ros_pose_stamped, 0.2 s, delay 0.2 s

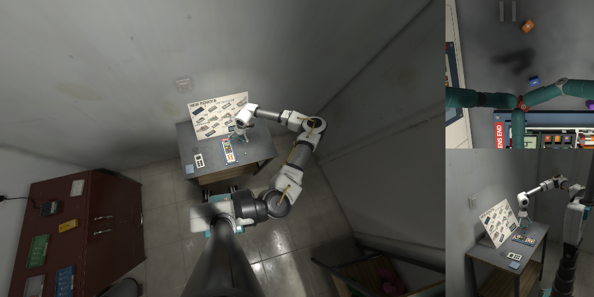R 502 -195 41, 1 0 -100, -92 40 0, 9, tips 0 -10 166, 10 5 167, -11 4 167. Base. Camera 47 -17 1074, 36 -5 -93, -14 -99 0
pose: {position: {x: 0.5016, y: -0.1948, z: 0.0408}, orientation: {x: -0.548, y: 0.836, z: -0.001, w: 0.002}}
gripper: {position: 0.0088}
thumb: {thumb_x: 0.0000, thumb_y: -0.0098, thumb_z: 0.1664}
index: {index_x: 0.0102, index_y: 0.0048, index_z: 0.1672}
middle: {middle_x: -0.0105, middle_y: 0.0041, middle_z: 0.1667}
base: {forward: 0.0000, left: 0.0000, turn_left: 0.000}

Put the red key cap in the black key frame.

pose: {position: {x: 0.4595, y: -0.1359, z: 0.0410}, orientation: {x: -0.151, y: 0.988, z: -0.002, w: 0.001}}
gripper: {position: 0.0048}
thumb: {thumb_x: 0.0000, thumb_y: -0.0097, thumb_z: 0.1664}
index: {index_x: 0.0071, index_y: 0.0038, index_z: 0.1658}
middle: {middle_x: -0.0074, middle_y: 0.0036, middle_z: 0.1653}
